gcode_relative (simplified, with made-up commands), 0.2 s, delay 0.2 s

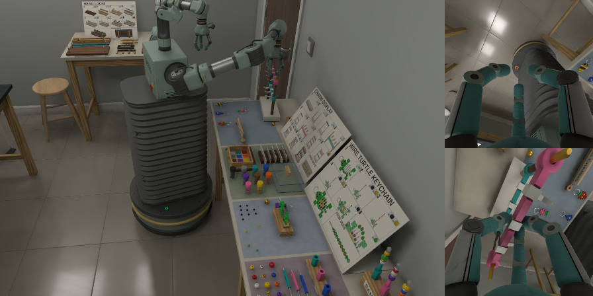R 571 -153 1037, -9 -13 -99, -93 37 3, 12, tips 0 -24 148, 9 5 147, -7 5 147. L 327 319 1036, 0 0 -100, 76 -65 0, 32, tips 0 24 146, 21 -12 147, -21 -12 147. Base. Camera -349 -1696 1867, 31 73 -61, 93 -36 3

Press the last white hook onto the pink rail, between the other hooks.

T1 G91 G1 X0.0 Y0.0 Z0.0 A0.0 B0.0 C0.0 S0.0
